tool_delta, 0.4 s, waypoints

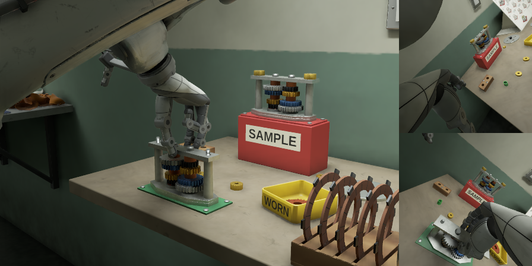R -36 208 784, 0 100 0, 72 0 69, 29, tips 15 28 134, 26 73 136, 7 74 135, -11 46 60. L -166 114 1059, 0 100 0, -92 0 -39, 104, tips 9 10 133, 25 -112 135, 6 -113 135, -11 -113 131. Camera 303, 0 23 97, 100 1 0

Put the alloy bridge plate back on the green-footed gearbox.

R500499500500500500508t499496500i500505500m500504500r500499506 L500500500500500500500
